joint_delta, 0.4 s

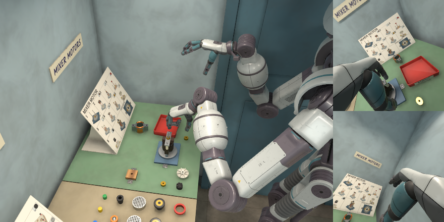R joints 39 5 -23 135 0 -89 24, 628 -8 424, 54 21 -81, 82 9 57, 119, tips 21 -14 152, 30 130 154, 6 130 154. L joints 37 34 -39 121 11 -102 65, 609 171 139, 1 0 -100, -92 -39 -1, 44, tips 21 -14 153, 22 -103 154, 9 -55 92. Torso joints 555. Base. Camera 86 1158 1156, 40 -66 -63, -85 -52 1

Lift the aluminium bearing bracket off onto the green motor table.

R499500500500500500500500t500500500i500500500m500500500 L500559564501569523462501t500500500i500500500m500500500 B500500500
